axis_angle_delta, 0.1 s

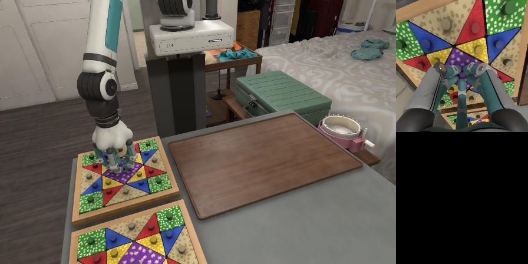R 547 -280 52, 0 0 -100, 90 43 0, 19, tips 0 -18 147, 17 -5 146, 11 14 147, -10 14 146, -17 -5 147. Base. Camera 1124 -172 537, -80 18 -58, 25 97 -4

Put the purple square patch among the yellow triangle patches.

position: -0.2 0.1 2.7; gripper: 2.2; thumb: 0.0 -0.2 0.0; index: 0.2 -0.1 0.0; middle: 0.1 0.1 0.0; ring: -0.1 0.2 0.0; little: -0.2 -0.1 0.0
